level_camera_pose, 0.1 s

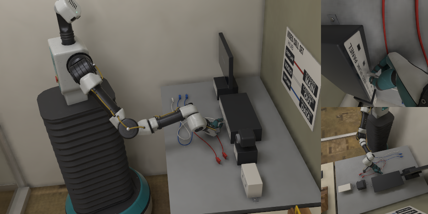R 197 1148 1473, 63 3 77, -1 100 -3, 0, tips 14 37 124, 16 60 127, 6 45 63, -10 43 55, -22 41 51. Base. Camera 1192, -6 57 82, 100 10 0
R549787618563503577499600497000t500500500i500500500m500500500r500500500l500500500 B500500500

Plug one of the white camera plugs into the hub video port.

R549787618563503577499600497011t500492500i499507499m500499503r500499504l501498502
